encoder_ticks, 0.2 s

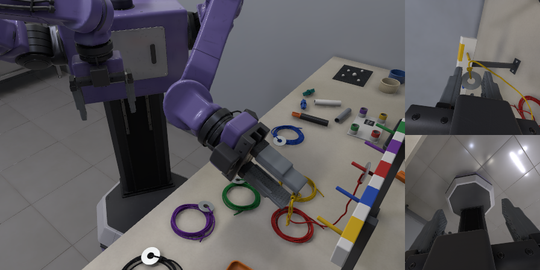R joints 137 37 72 122 97 99 -134, 350 -79 160, 0 0 -100, 0 -100 0, 94. L joints 135 -1 32 82 -88 -74 48, 709 159 194, 81 50 -31, -25 -19 -95, 34. Torso joints 603. Camera 968 -48 525, -77 23 -60, 29 96 0
3604,2468,2870,3431,3151,3180,519,94,3585,2042,2407,2986,1044,1208,2592,34,603

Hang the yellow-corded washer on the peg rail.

3604,2466,2871,3430,3152,3180,520,94,3522,2013,2387,2897,990,1220,2517,31,603
